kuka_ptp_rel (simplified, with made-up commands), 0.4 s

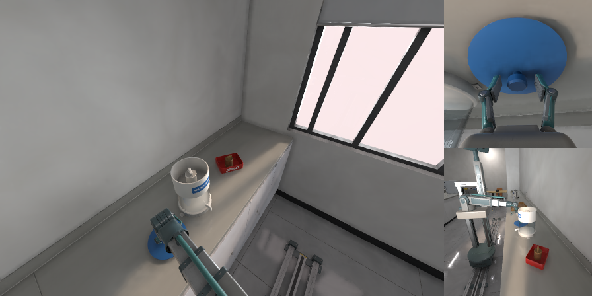R joints -80 83 66 66 -1 -66 0, 160 646 35, 6 29 -96, -99 17 -1, 64. Torso joints 616. Base. Camera 24 222 833, 63 47 -61, 60 -80 0

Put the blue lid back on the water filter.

PTP_REL {A1 0.00, A2 0.07, A3 0.0, A4 0.0, A5 0.00, A6 -0.06, A7 0.01}
GRIP(18.7)
